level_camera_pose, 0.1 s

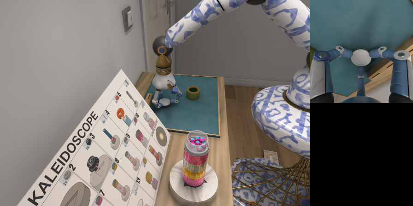R 13 518 677, 0 100 0, -99 0 12, 43, tips 0 -31 133, 26 14 132, -26 13 132. Base. Camera 1364, -3 61 79, 100 5 0
R503629419500600500401500512043t500500500i500500500m500500500 B500500500

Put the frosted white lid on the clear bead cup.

R504622415500600500401500512028t500503498i495498498m504498499
